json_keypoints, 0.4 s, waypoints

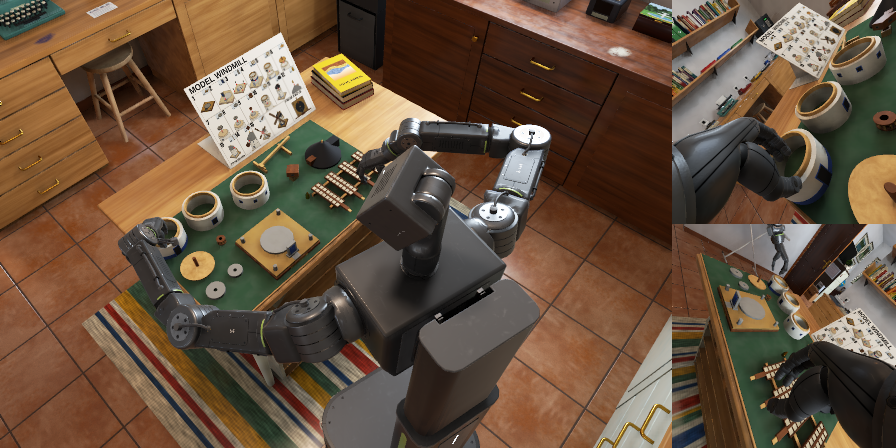R 501 -199 162, 0 0 -100, 65 76 0, 23, tips 12 21 105, 20 57 106, 5 58 106, -8 34 55, -18 33 49. L 676 393 104, 15 -6 -99, -94 31 -16, 28, tips 13 -19 104, 18 -60 105, 3 -60 105, -11 -60 102, -23 -62 92. Base. Camera -295 353 1226, 53 -29 -80, -51 -86 -3
{"right": {"points": [500.9, -199.1, 282.1, 487.0, -215.7, 162.1, 515.1, -182.5, 162.1], "thumb": [12.0, 21.3, 104.9], "index": [20.2, 57.2, 105.9], "middle": [5.1, 57.6, 105.7], "ring": [-8.4, 34.2, 55.4], "little": [-17.8, 33.3, 49.5]}, "left": {"points": [657.8, 400.6, 222.6, 653.1, 400.6, 100.3, 698.3, 385.4, 108.2], "thumb": [12.5, -18.8, 104.3], "index": [17.6, -59.7, 105.3], "middle": [3.4, -59.7, 105.1], "ring": [-10.5, -60.3, 102.0], "little": [-23.2, -62.1, 91.9]}, "base": [0.0, 0.0, 0.000]}

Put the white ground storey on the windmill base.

{"right": {"points": [501.0, -199.2, 281.8, 487.1, -215.7, 161.8, 515.0, -182.6, 161.8], "thumb": [12.2, 21.8, 104.8], "index": [19.7, 56.8, 105.9], "little": [-17.5, 33.3, 49.6]}, "left": {"points": [677.9, 396.4, 213.0, 654.7, 402.5, 92.9, 701.4, 390.5, 93.0], "thumb": [12.7, -18.7, 104.2], "index": [17.6, -58.9, 105.5], "middle": [3.4, -59.7, 105.0], "little": [-23.0, -61.7, 92.0]}, "base": [0.0, 0.2, 0.000]}
